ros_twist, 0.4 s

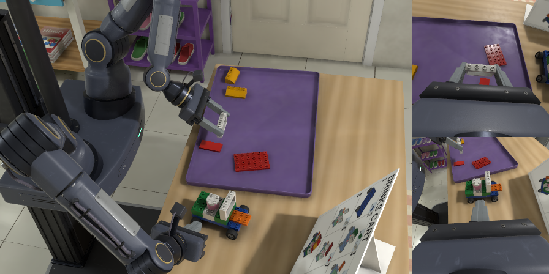R 449 -308 120, 15 81 -57, 98 -19 0, 0. L 430 69 90, 77 -1 -63, -1 -100 -1, 63. Base. Camera 691 -958 1093, -21 68 -71, 97 22 -7

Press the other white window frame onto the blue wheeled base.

right_twist: {linear: {x: 0.127, y: 0.051, z: -0.023}, angular: {x: 0.01, y: -0.02, z: -0.02}}
right_gripper: {position: 0.000}
left_twist: {linear: {x: -0.011, y: -0.235, z: 0.035}, angular: {x: 0.00, y: 0.00, z: -0.21}}
left_gripper: {position: 0.053}
cmd_vel: {linear: {x: 0.000, y: 0.000}, angular: {z: 0.000}}
